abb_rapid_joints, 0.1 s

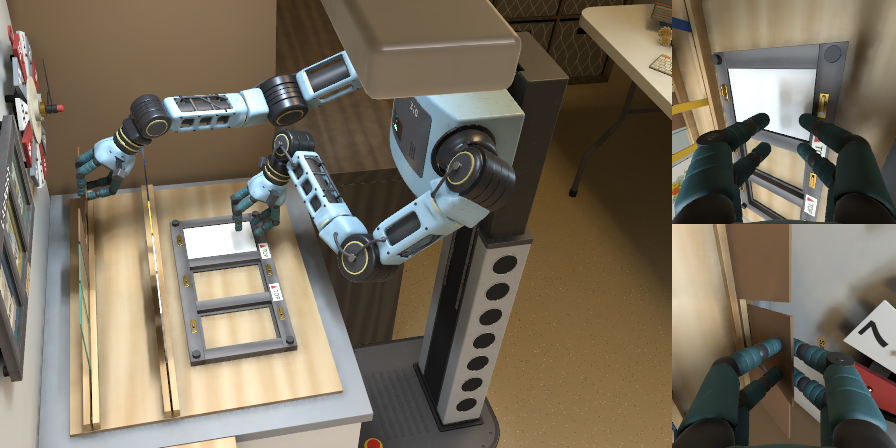R joints 57 8 -31 53 16 -63 22, 753 -175 167, 67 0 -74, 74 -1 67, 1, tips 19 -10 129, 19 7 130, -19 9 129, -19 -9 130. L joints 35 -7 -68 91 5 -100 69, 422 -107 78, 44 0 -90, -90 0 -44, 29, tips 19 23 131, 19 -23 131, -19 -22 131, -19 23 131. Torso joints 708. Base. Camera 628 1214 1233, -22 -72 -65, -97 24 6
T_ROB_R: MoveAbsJ [57.2,7.9,-30.8,52.9,15.8,-62.8,21.7], vmax, fine, tool0;
T_ROB_R: g_MoveTo 1.1;
T_ROB_R: Set_thumb [18.6,-10.0,129.2];
T_ROB_R: Set_index [18.6,7.3,129.7];
T_ROB_R: Set_middle [-18.6,9.2,129.2];
T_ROB_R: Set_ring [-18.6,-9.1,130.2];
T_ROB_L: MoveAbsJ [34.8,-6.9,-67.6,90.8,5.5,-100.2,68.8], vmax, fine, tool0;
T_ROB_L: g_MoveTo 29.5;
T_ROB_L: Set_thumb [18.6,22.9,130.8];
T_ROB_L: Set_index [18.6,-22.7,131.2];
T_ROB_L: Set_middle [-18.6,-22.4,131.2];
T_ROB_L: Set_ring [-18.6,23.0,131.2];
Set_torso [708.2];
Set_base [0.0,0.0,0.0];

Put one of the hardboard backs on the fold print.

T_ROB_R: MoveAbsJ [48.5,13.2,-30.4,72.5,15.1,-72.1,24.9], vmax, fine, tool0;
T_ROB_R: g_MoveTo 0.0;
T_ROB_R: Set_thumb [18.6,-5.6,127.6];
T_ROB_R: Set_index [18.6,-1.9,125.5];
T_ROB_R: Set_middle [-18.6,1.7,125.9];
T_ROB_R: Set_ring [-18.6,2.1,125.1];
T_ROB_L: MoveAbsJ [36.5,0.6,-63.4,98.4,6.9,-100.8,64.7], vmax, fine, tool0;
T_ROB_L: g_MoveTo 29.3;
T_ROB_L: Set_thumb [18.6,23.5,130.8];
T_ROB_L: Set_index [18.6,-23.0,130.9];
T_ROB_L: Set_middle [-18.6,-23.6,131.3];
T_ROB_L: Set_ring [-18.6,23.3,131.2];
